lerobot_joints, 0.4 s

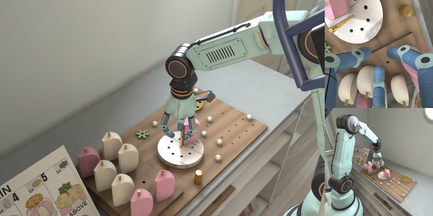R joints -14 7 110 -4 55 -103, 403 93 186, 0 -2 -100, -48 88 -2, 27, tips 0 -22 146, 19 11 147, -18 11 146. Torso joints 269. Base. Camera -87 742 970, 50 -58 -65, -75 -67 2
{"j1.pos": -13.7, "j2.pos": 7.4, "j3.pos": 109.7, "j4.pos": -3.5, "j5.pos": 54.9, "j6.pos": -103.4, "grip.pos": 19, "thumb_x.pos": 0.0, "thumb_y.pos": -21.5, "thumb_z.pos": 146.4, "index_x.pos": 18.5, "index_y.pos": 11.0, "index_z.pos": 146.9, "middle_x.pos": -18.4, "middle_y.pos": 10.8, "middle_z.pos": 146.4, "t1.pos": 269.2, "forward.pos": 0.0, "left.pos": 0.0, "turn_left.pos": 0.0}

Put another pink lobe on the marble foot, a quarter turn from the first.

{"j1.pos": -26.7, "j2.pos": 8.2, "j3.pos": 110.7, "j4.pos": -4.7, "j5.pos": 53.8, "j6.pos": -90.1, "grip.pos": 19, "thumb_x.pos": 0.0, "thumb_y.pos": -21.0, "thumb_z.pos": 146.0, "index_x.pos": 18.7, "index_y.pos": 10.8, "index_z.pos": 146.1, "middle_x.pos": -18.4, "middle_y.pos": 11.0, "middle_z.pos": 146.3, "t1.pos": 269.2, "forward.pos": 0.0, "left.pos": 0.0, "turn_left.pos": 0.0}
